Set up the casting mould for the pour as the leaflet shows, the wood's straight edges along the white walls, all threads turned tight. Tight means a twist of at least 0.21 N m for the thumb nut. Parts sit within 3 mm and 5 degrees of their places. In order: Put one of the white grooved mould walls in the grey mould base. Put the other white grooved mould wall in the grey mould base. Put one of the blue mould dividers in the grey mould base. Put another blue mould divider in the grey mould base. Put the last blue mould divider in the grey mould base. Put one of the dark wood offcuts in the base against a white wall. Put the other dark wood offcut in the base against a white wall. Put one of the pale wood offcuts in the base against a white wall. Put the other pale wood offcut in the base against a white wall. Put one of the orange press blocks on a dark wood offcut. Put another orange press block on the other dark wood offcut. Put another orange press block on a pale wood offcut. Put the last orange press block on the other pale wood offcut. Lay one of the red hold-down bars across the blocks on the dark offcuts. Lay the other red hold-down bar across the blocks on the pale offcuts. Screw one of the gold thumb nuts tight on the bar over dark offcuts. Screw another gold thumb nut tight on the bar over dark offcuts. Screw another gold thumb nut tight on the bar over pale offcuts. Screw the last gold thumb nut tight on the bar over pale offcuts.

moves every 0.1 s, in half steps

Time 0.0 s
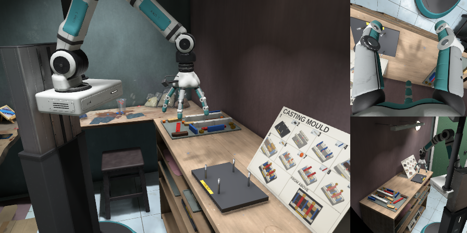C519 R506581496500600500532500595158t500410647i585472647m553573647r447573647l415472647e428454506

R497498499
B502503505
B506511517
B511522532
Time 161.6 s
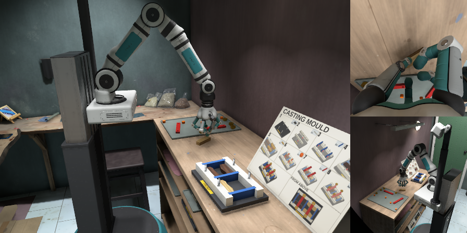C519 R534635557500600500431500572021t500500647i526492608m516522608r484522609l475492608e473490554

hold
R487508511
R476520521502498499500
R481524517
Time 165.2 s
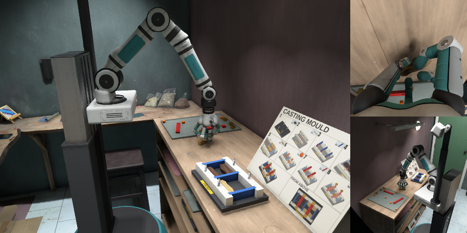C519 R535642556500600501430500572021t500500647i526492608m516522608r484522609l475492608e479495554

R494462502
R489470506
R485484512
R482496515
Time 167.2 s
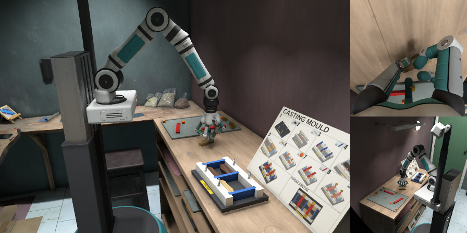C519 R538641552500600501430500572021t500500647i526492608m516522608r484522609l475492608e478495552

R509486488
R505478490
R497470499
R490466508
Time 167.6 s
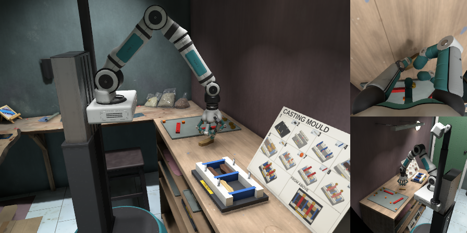C519 R539636552500600501430500572021t500500647i526492608m516522608r484522609l475492608e476493551

R482466515
R479472518
R485484512
R495494504
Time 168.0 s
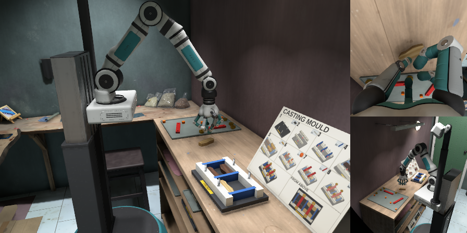C519 R536631555500600501430500572021t500500647i526492608m516522608r484522609l475492608e471489553

hold
hold
hold
Rt500487505i506498513m502503511r498503511l493498513
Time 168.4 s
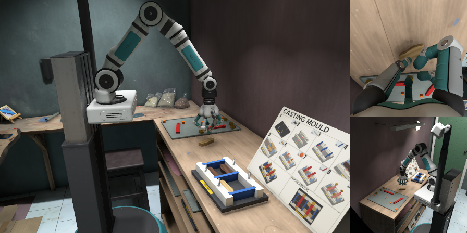C519 R536631555500600501430500572021t500500647i526492608m516522608r484522609l475492608e471489553

Rt500457510i531490533m512516531r488516531l469490533
Rt500434506i562480532m527538537r473537537l438480533
Rt500428495i572476511m533545525r468545525l431478513
Ri554482492m523532509r477532509l445482491
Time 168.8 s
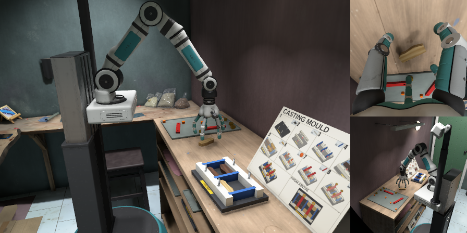C519 R536631555500600501430500572118t500435655i582473645m540555648r460555648l419474646e472489553

Rl471491486
Rt500491496i512496490m505507498r495506498l486496490
Rm503504499l494498495
Rt500501499i504499496m500500499r499501499
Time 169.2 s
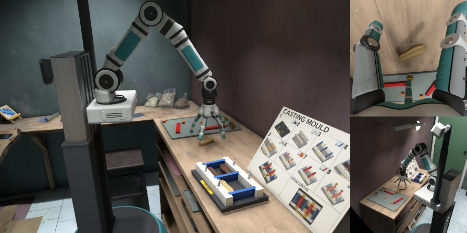C519 R536631555500600501430500572158t500410647i609465633m553572647r448572647l389464631e472489553

R495500498t500505500m497497500r502497500
R493500498500502500500t500504501i503499497m498497501r502497501l499500499
R493500498t500501500i504499496m500500499r501500500l499500499
R491502499500502500500t500503500m499498500r501498500
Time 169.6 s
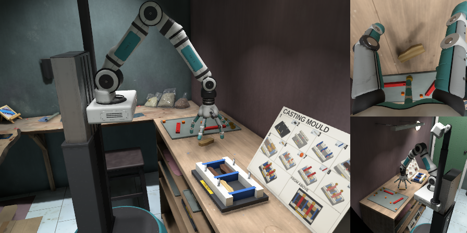C519 R535631555500600501431500572155t500414647i609465633m550569647r450569647l388464630e471489553

R491502499t500506499m496495499r504495499
R492502501500502500500t500509499m495493500r505493499
R494502500t500509500m494492500r506492500
R493502498500502500500t500508500m494492500r506492500
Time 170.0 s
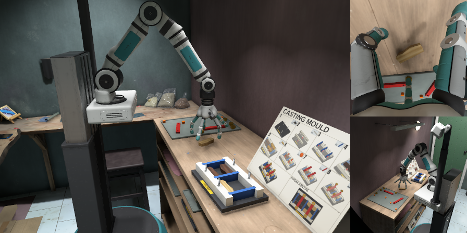C519 R534632555500600500432500573134t500425647i609465633m544561647r456561647l387464629e471489553

R491502499t500506500m494491500r506491500
R491500499t500505500m497496500r503496500
R493500498500502500500t500506500m497496500r503496500
R493502498t500507500m496495500r504495500
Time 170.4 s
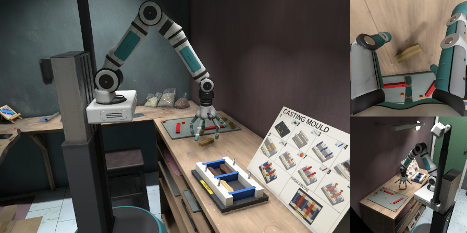C519 R532633555500600500433500574120t500431647i609465633m540555647r460555647l387464629e471489553

R493504498500502500500t500508500m495493500r506493500
R494504500t500508500m494491500r506491500
R496506499t500507500m494491500r506491500
R496506499500502500500t500506500m497496500r503496500
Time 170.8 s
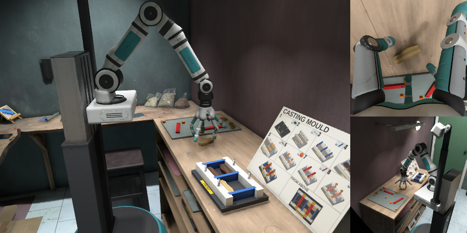C519 R531634555500600500434500575096t500442647i609465633m532544647r468544647l387464629e471489553

R497506497t500506500m497496500r503496500
R497508497t500507500m496495500r504495500
R497508499500502500500t500509500m494493500r506492500
R497506499t500510500m493491500r506491500
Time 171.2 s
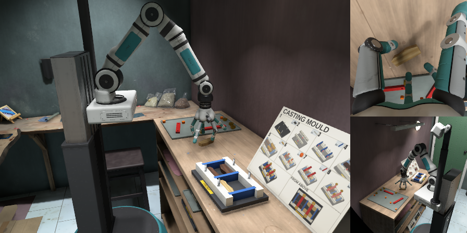C519 R531636555500600500435500576083t500450647i609465633m529540647r471540647l387464629e473490553

R497506499t500511500m493491500r507491500
R497506499499502498500t500506500m497496500r503496500
R497506499t500506500m497496500r503496500
R496508499t500507500m496495500r504495500
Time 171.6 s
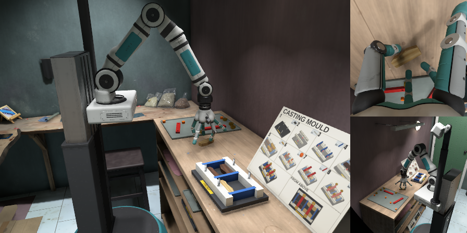C519 R531638555500600500436500577062t500461647i609465633m523532647r477532647l387464629e473491554

R496508499t500509500m494492500r506492500
R497506499500502500500t500506500m497495500r503496500
Rt500506500m497495500r503495500
R499500498t500503499i504499497m499498499r502498499l501500501
